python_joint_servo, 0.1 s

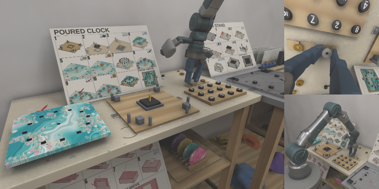R joints 28 49 95 14 37 -11, 567 -246 16, 7 13 -99, 47 87 14, 27. Torso joints 212. Base. Camera 253 497 280, 57 -72 -39, -79 -62 -2
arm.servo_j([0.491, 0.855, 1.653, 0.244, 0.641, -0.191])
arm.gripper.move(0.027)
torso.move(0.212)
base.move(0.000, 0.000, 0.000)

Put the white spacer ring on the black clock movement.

arm.servo_j([0.474, 0.819, 1.669, 0.237, 0.663, -0.183])
arm.gripper.move(0.000)
